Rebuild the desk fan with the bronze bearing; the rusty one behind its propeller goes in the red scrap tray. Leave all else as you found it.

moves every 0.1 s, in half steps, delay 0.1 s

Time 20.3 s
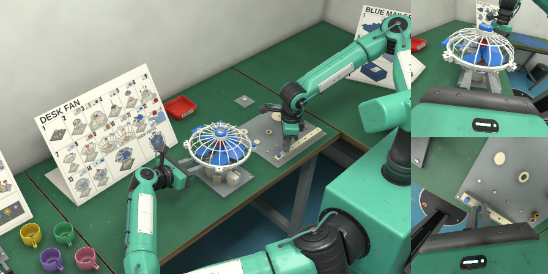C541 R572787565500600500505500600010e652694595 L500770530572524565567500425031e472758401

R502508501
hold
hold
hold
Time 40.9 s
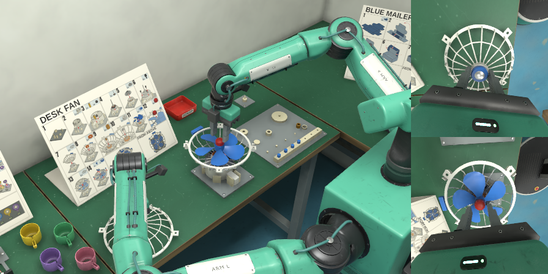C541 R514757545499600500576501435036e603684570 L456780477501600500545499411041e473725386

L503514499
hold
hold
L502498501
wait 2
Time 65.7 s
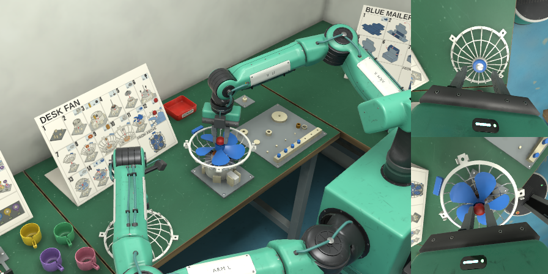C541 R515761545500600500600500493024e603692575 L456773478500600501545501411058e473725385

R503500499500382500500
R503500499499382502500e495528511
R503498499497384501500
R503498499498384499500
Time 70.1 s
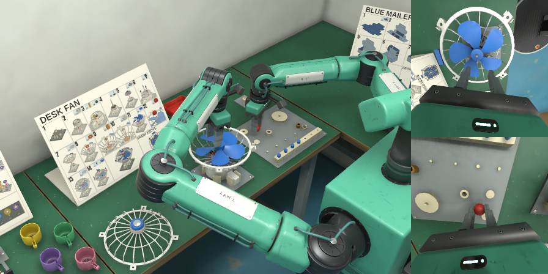C541 R550788591500600500447500415024e642729601 L512755540500600499546499411042e478707451

R502526501 L520528519
R499514497 L506528502
L502516496
hold
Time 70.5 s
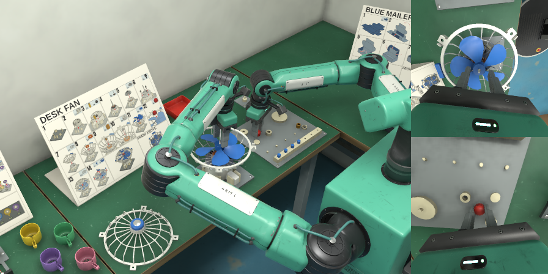C541 R550793592500600500446500416024e643732602 L516761544501600500546499411042e480709458

L501500498
hold
hold
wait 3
L500498496
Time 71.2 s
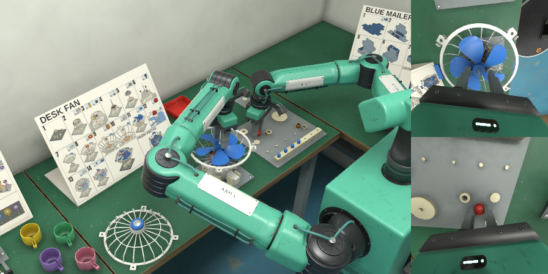C541 R550793592500600500446500416024e643732602 L516762544501600500546500411042e480710458

L498498495
hold
hold
hold
L500504500
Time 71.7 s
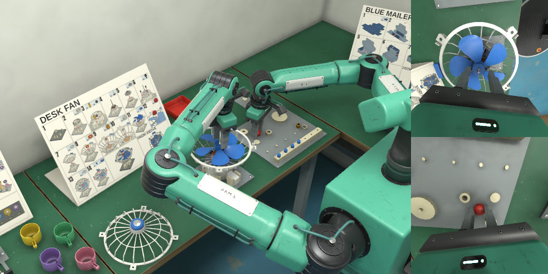C541 R550793592500600500446500416024e643732602 L516761544501600500546500411042e480710457

L499510502
L500512500
R501500498500500500512 L501510498
hold
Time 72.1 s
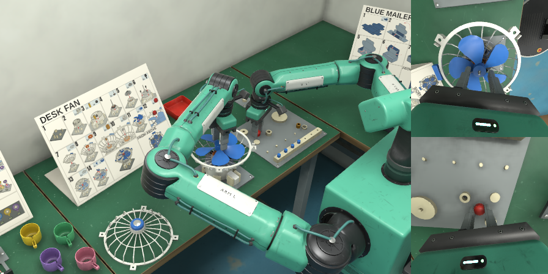C541 R550793592500600500446500416024e643732602 L516764544501600500546500411042e479711458

L501500498
hold
L501498498500500500460
L501498498500500500460
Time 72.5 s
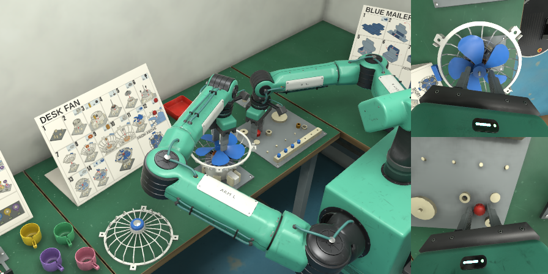C541 R550794592500600500446500416036e643733602 L516764544501600500546500411038e479711458

L501500498500500500470
hold
L501496498
L501484498
R501496498 L501468498
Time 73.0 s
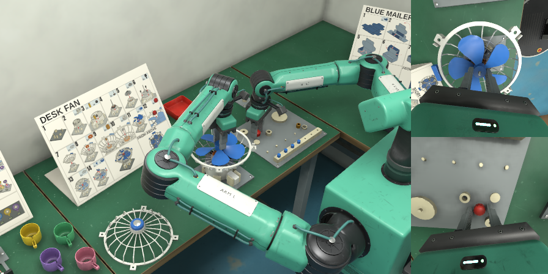C541 R550794592500600500446500416036e643733602 L516764544501600500546499411029e479711458

R502482496 L501454498
R500464496 L497448497e508472501
R493442486 L480450492
R481424473 L459456483
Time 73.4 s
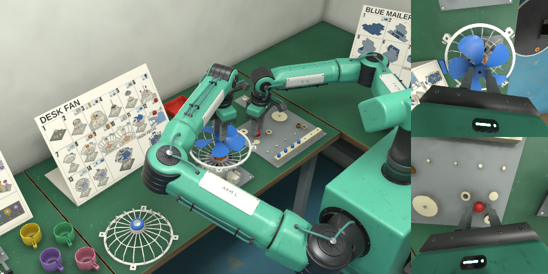C541 R550789592500600500446500416036e643731602 L515754544501600500546499411029e480707457

R472418458 L431474474
R464420451500500500494 L406490466
R460422445 L397500462
R457426442 L399506461e482510454
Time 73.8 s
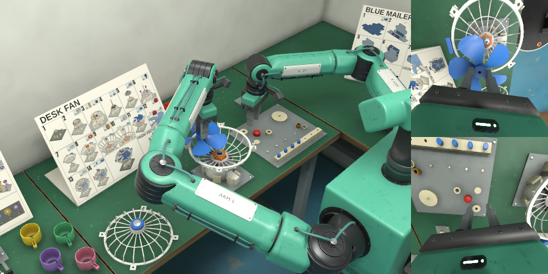C541 R543771582499600500446499416030e636724600 L498750539501600500546499411029e477706449

R455436436 L403510463
R451450428 L404514465
R445464424e427472466 L411536468
R443474421 L425558472
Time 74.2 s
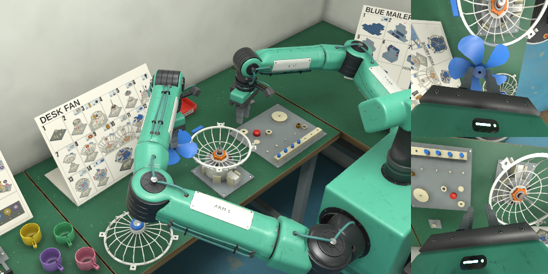C541 R532758568499600500446499416030e623716595 L476753531501600500546499411029e473709439

R442482418 L456578482
R444488419 L484594491
R452500431 L499602497e494542500
R463514446 L503596499502500501500e496538500
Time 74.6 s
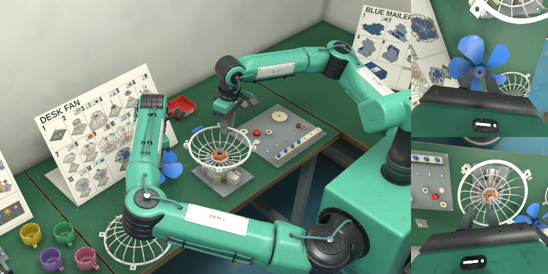C541 R519755550500600500446500416030e607712586 L467772528501600500546499411029e471718434

R482536471 L504574502
R496550490 L504552500
R503546499 L506532502
R504532502 L504516500
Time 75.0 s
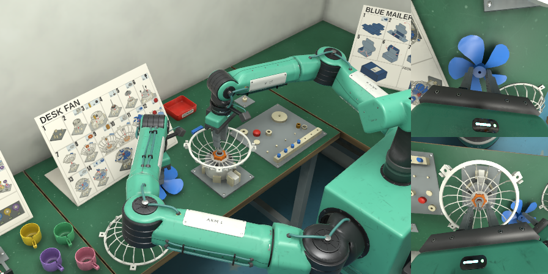C541 R515764545500600500446500416030e600715582 L467788528501600501546500411029e470725434

R504516500 L503504499
hold
hold
R502498501
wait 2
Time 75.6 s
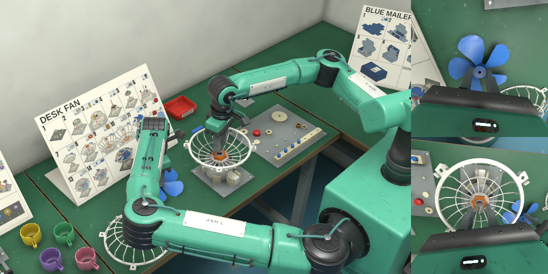C541 R515767545500600500446500416030e600718583 L467790528501600501546500411029e470727434

hold
hold
hold
L504496502
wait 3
R503504499
R503512499
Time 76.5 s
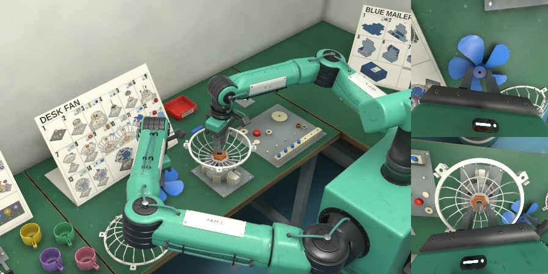C541 R515767545500600500446500416030e600718583 L468789528501600501546500411029e470727434

R503514499
R503512499
hold
R504502500
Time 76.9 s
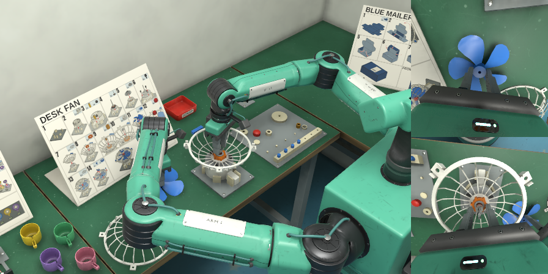C541 R515770545500600500446500416030e600720583 L468789528501600501546500411029e470727434

R504500500500500500470
hold
hold
hold
